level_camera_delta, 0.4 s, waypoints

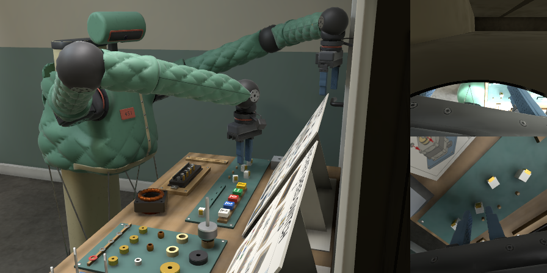R 118 448 1252, 0 100 0, -74 0 -67, 25. L 396 244 1342, 0 100 0, -53 0 -85, 110. Camera 491, 0 29 96, 100 1 0

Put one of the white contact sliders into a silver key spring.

R499520499500500500500 L501501500500500500500
